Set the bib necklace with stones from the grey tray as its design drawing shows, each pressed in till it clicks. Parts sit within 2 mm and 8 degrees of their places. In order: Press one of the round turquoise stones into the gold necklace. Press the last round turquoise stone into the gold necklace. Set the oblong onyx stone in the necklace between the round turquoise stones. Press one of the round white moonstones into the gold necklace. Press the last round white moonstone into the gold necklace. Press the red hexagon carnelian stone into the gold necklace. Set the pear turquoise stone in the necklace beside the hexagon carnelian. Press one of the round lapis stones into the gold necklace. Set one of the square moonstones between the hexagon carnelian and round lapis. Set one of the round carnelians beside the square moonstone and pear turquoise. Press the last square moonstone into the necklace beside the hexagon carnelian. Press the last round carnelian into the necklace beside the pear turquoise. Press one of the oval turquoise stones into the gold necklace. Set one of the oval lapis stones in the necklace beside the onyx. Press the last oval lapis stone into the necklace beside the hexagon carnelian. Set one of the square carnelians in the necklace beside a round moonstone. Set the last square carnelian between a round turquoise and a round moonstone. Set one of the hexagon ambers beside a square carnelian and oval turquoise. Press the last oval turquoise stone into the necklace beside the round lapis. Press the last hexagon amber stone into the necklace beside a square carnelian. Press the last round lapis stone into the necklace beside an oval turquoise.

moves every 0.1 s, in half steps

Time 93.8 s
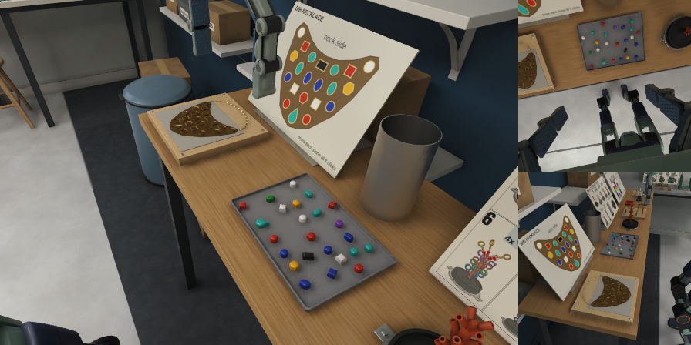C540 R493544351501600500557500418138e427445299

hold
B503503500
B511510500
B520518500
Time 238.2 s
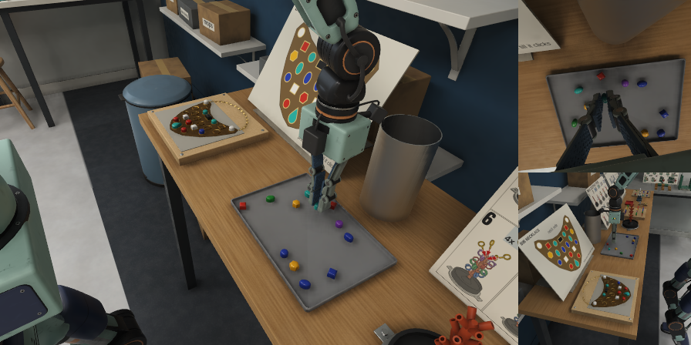C540 R531609364501600500561500421011e475474347

R479466522
R467466540
R454468555
R444470568500502500500
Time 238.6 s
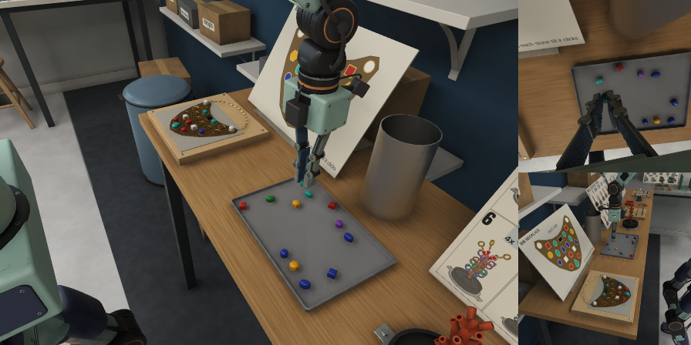C540 R523602373501600500561499421011e467469349

R440472572500504500500
R434472576
R436474574500502500500
R436478577500504500500
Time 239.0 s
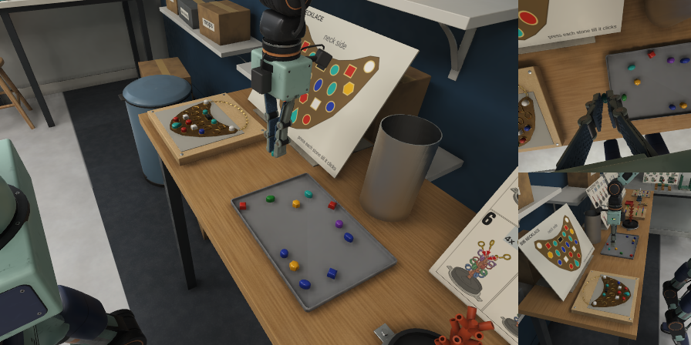C540 R511596388502600500559499419011e456465354

R436482577
R436484577500502503500e457502529
R436488577500504503500
R435494578
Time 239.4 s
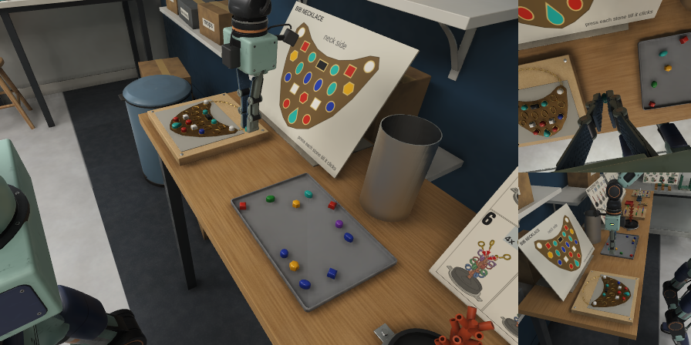C540 R496593407501600500557499418011e447466360

R435498578500502500500
R435502578500502500500
R435504578503504500500
R435508578
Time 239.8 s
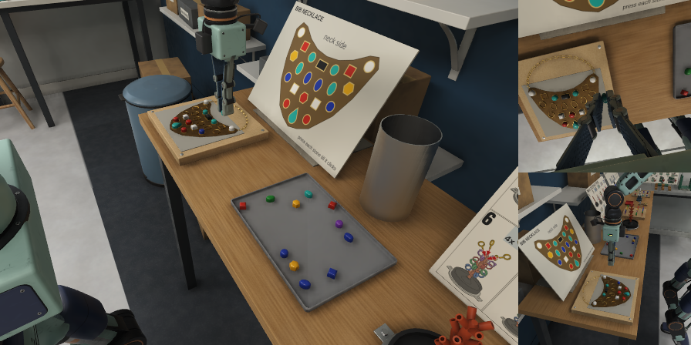C540 R481593425501600500555500416011e439469367

R436512577502502501500
R436516577502502501500
R436518577500504500500
R440522572
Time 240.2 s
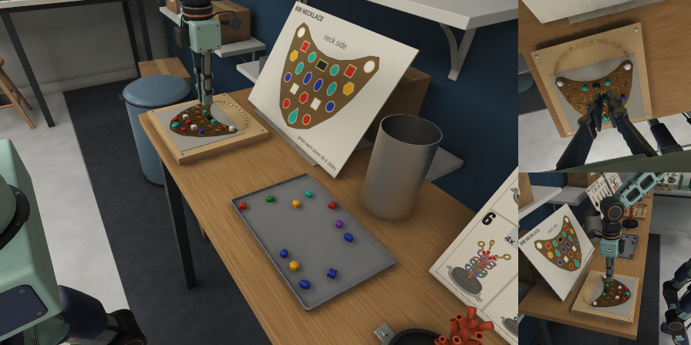C540 R467597442501600500553499415011e433476376

R448526563503502500500
R460530548
R473532532502502501500
R486528517
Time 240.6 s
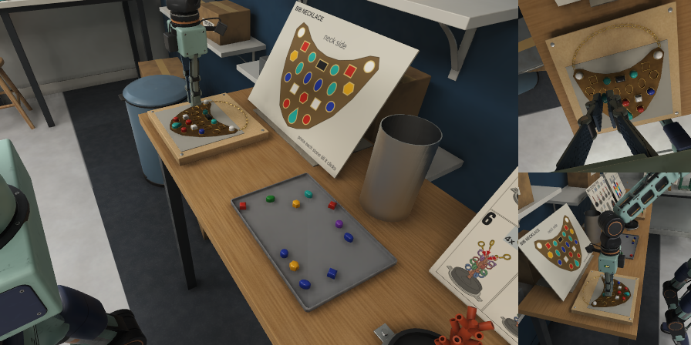C540 R459603451501600500552500415011e430485382

R498518506
R500510500
hold
R500502500
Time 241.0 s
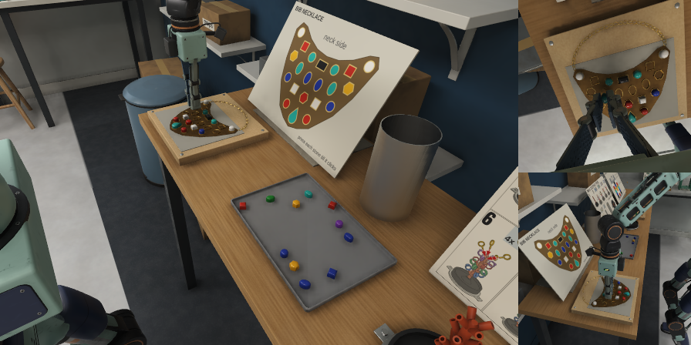C540 R459605451501600501552500415011e430486383

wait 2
R503508500
R503516500
R503516500
R500512500
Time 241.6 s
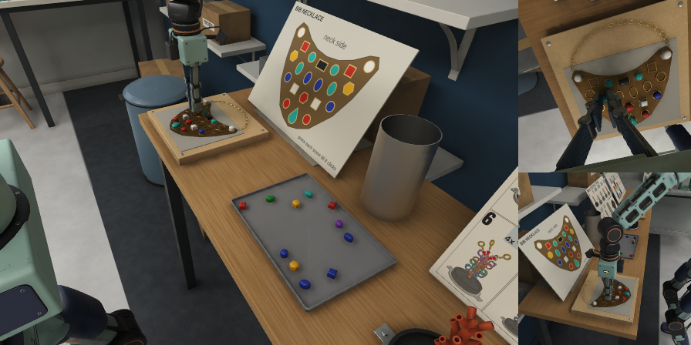C540 R460608451501600501552500415011e430488384

R500508500
R500508500
R500508500
R500510500
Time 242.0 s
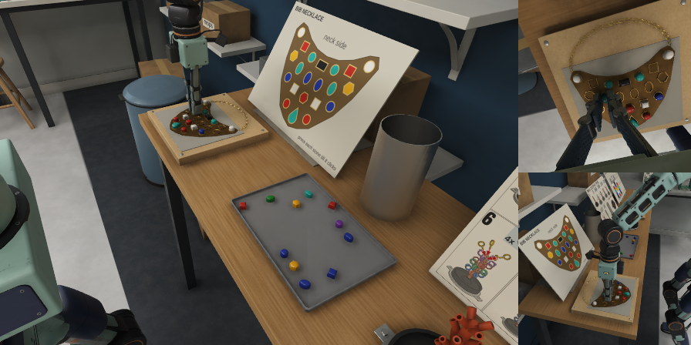C540 R460609451501600501552500415011e430489385

R500518500
R500522500
R500526500
R502528501
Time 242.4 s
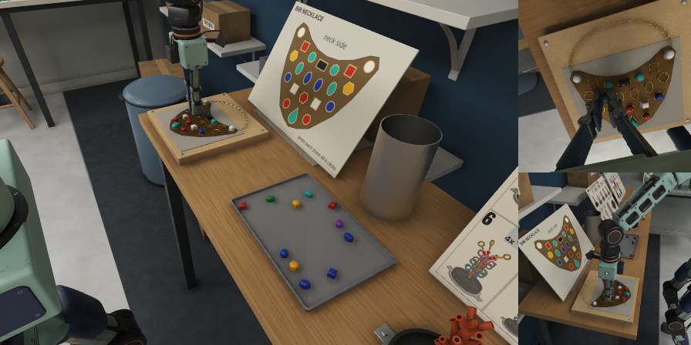C540 R460609451501600501552501415011e431489385

hold
hold
hold
R500516500
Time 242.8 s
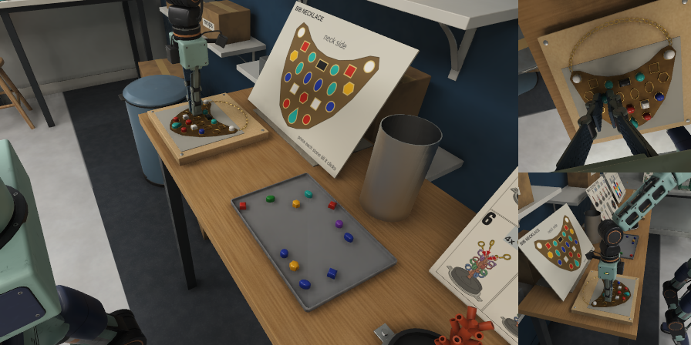C540 R460610451500600501552501415011e431489385

R500506500
R500500500
R500496500
R500494500
hold
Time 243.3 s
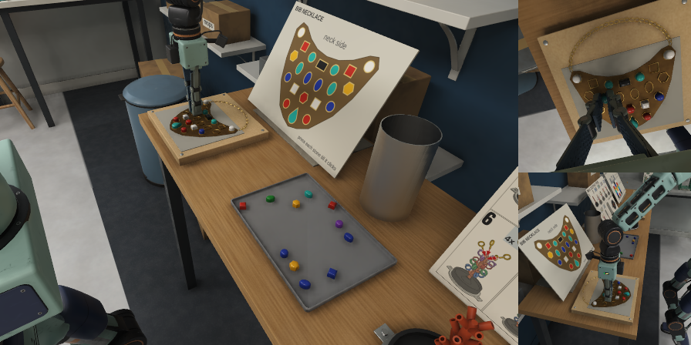C540 R460610451501600501552500415011e430489385

hold
R500496500500500500510
R500498500500500500505
hold
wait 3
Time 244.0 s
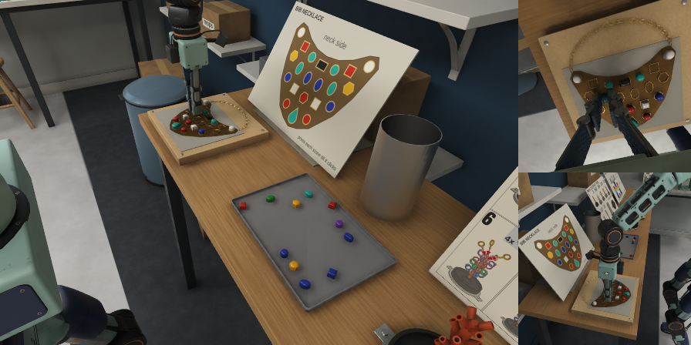C540 R460609451501600501552501415016e430489385

R500500500
R500498500
R500490500
R503480497
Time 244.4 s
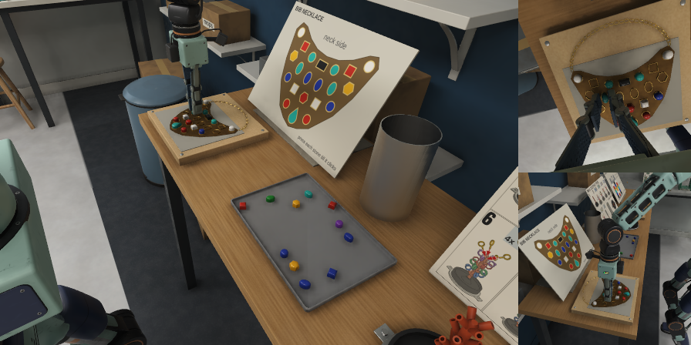C540 R460608451501600501552501415016e430488384

R509474486500502500500
R520470473500506500500
R537470455500510500500e504466477
R551474441500516500500e509462471
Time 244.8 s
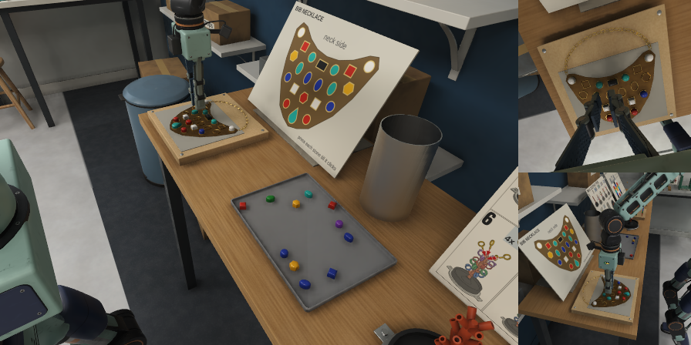C540 R464602446501600501548501413016e431482380

R559478429500522500500
R567478420498528499500
R568480419497532500500
R568482419499534502500
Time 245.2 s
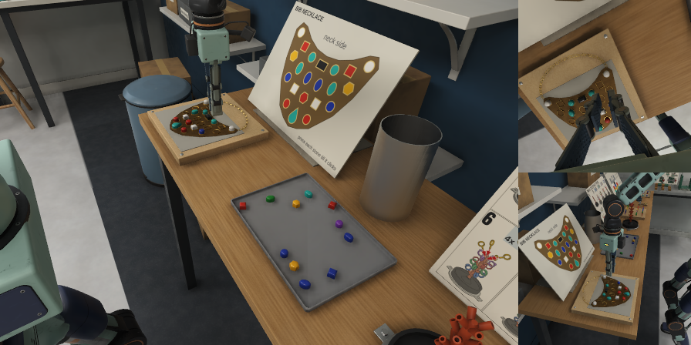C540 R476598431501600501533501406016e435473373

R568486419500534500500
R569486417498534499500
R569490417497532500500
R569494420499532502500
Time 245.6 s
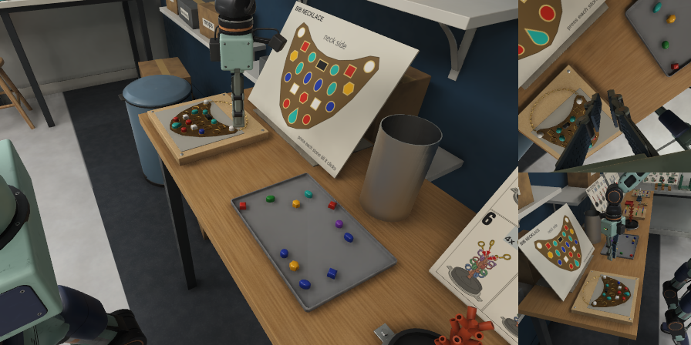C540 R493594411501600501505501400016e441468365

R569496420500534500500
R569500417498534499500
R569502417498534499500
R571506418500534500500
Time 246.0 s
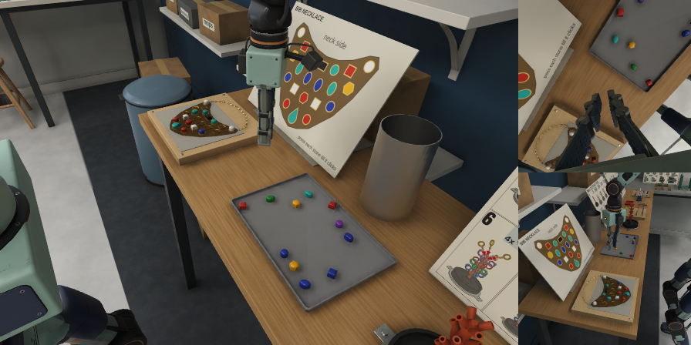C540 R508594393501600501479501402016e448466360

R571510418500534500500
R569514417500532500500
R567516420500532500500e540516492
R568518419498532499500
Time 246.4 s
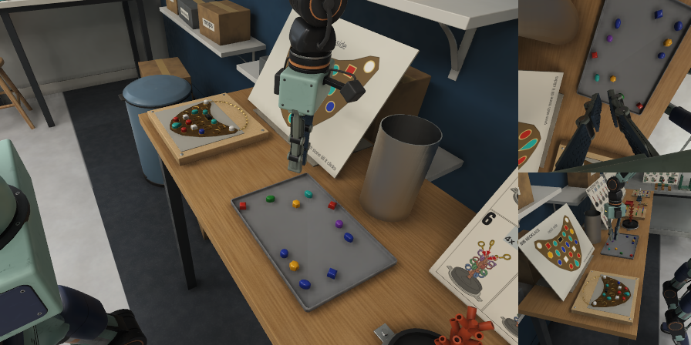C540 R523597374501600501455501410016e458469357

R569520420498534499500
R569522420500534500500
R561526426500532500500
R555530434500530500500
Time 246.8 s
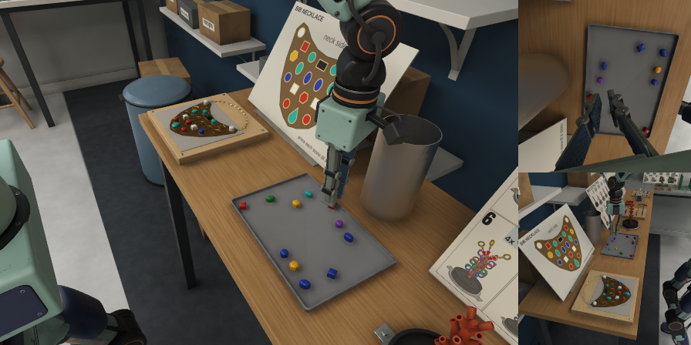C540 R537602357501600500435501424016e470475354

R541532451500524497500
R529534465500518497500
R516526484500512500500
R507520495500508500500
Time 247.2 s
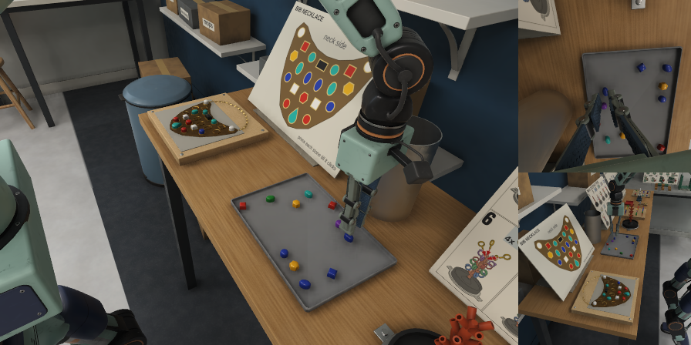C540 R544608348501600500425501434016e477481352

R500512500
hold
R500500500
hold
hold
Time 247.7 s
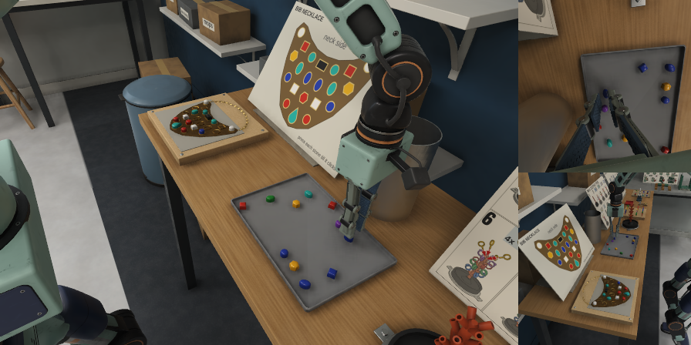C540 R544610348501600500423501436016e478481353

R498508499498502499500
R500516497497504500500
R500518497499504502500
R500514497500502500500
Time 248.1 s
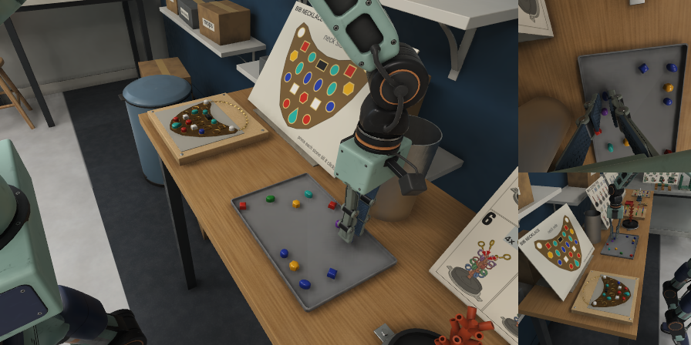C540 R544613348501600499422500438016e479483354

R500510500
R500508500
R502506501
R500504500
